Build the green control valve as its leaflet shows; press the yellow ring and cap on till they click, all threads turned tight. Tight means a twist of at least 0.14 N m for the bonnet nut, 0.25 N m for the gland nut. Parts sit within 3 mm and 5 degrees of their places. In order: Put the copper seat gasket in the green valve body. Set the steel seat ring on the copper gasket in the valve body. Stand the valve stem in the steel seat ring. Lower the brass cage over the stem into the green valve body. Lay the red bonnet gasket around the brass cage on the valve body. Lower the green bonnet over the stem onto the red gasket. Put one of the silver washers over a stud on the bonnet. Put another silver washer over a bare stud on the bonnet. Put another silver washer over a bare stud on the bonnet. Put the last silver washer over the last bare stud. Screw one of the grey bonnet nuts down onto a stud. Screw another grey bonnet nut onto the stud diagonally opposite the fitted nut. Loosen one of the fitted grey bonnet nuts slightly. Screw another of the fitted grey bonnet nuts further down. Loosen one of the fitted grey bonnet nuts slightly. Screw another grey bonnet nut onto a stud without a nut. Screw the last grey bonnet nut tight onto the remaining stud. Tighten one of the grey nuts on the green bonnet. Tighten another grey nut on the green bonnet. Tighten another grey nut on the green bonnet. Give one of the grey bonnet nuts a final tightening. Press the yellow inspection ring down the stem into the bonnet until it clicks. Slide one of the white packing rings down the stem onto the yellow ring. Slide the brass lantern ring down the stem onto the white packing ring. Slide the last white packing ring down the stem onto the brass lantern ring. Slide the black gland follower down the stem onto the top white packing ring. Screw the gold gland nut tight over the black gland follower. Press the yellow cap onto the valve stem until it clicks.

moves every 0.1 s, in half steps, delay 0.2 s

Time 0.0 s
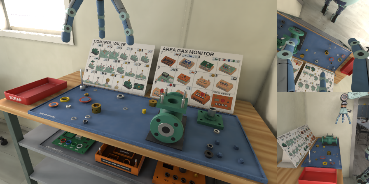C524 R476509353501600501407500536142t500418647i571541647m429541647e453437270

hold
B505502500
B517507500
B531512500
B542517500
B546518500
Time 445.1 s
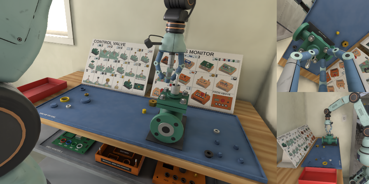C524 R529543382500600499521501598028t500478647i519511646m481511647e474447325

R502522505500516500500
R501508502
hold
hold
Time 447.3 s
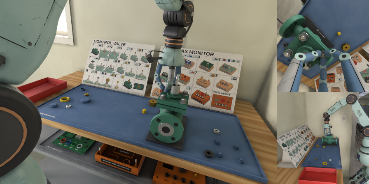C524 R531554385500600500505500600011t500487645i512506645m490508646e478451329

hold
hold
hold
hold
hold
hold
Ri464482467m534476465
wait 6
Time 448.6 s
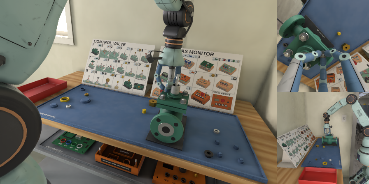C524 R531554385500600500505500600011t500487645i512506645m489507646e478451329

hold
hold
Ri463483467m534475465
hold
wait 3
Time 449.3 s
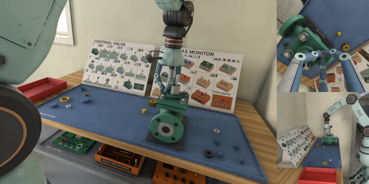C524 R531554385500600500505500600011t500487645i512507645m489507646e478451329

hold
R500498500500508500500
R500498500500514500500
R498498501500510500500
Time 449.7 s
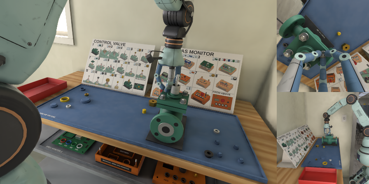C524 R531554385500600500505500600011t500487645i512507645m489507646e478451329

hold
hold
hold
hold
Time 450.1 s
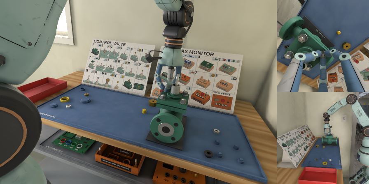C524 R531554385501600500511500599011t500487645i512506645m489507646e478451329

hold
Rm534474465
hold
hold
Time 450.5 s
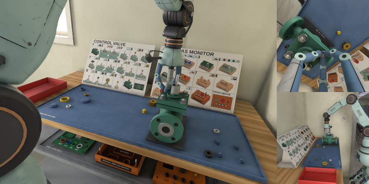C524 R531554385501600500511500599011t500487645i512506645m489507646e478451329

hold
hold
hold
hold
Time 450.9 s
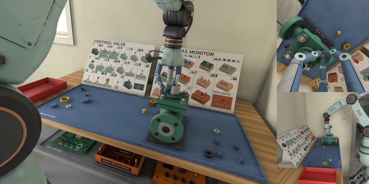C524 R531554385501600500511500599011t500487645i512507645m489507646e478451329

R500498500500508500500
R500498500500514500500
R500498500500512500500
hold
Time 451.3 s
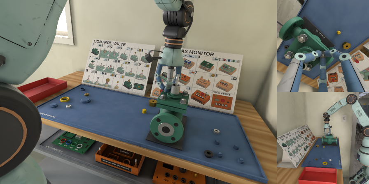C524 R531554385501600500513500599011t500487645i512507645m489507646e478451329

hold
hold
Ri462484467m533473465
R498496501
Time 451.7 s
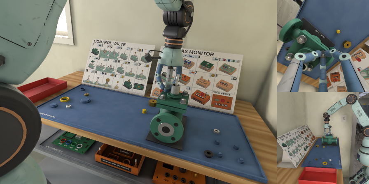C524 R531554385501600500518500598011t500487645i512506645m489507646e478451329

hold
hold
hold
hold
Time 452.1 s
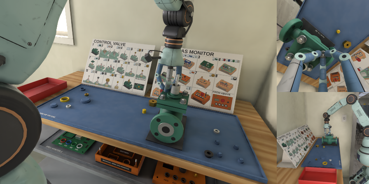C524 R531554385501600500518500598011t500487645i512507645m489507646e478451329

hold
hold
hold
hold
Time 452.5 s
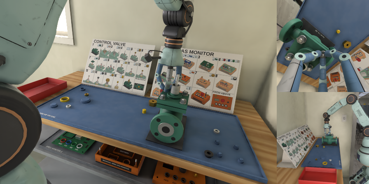C524 R531554385501600500518500598011t500487645i512507645m488507646e478451329

hold
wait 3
R500496500501510502500
R500496500501518502500
R500496500500514500500
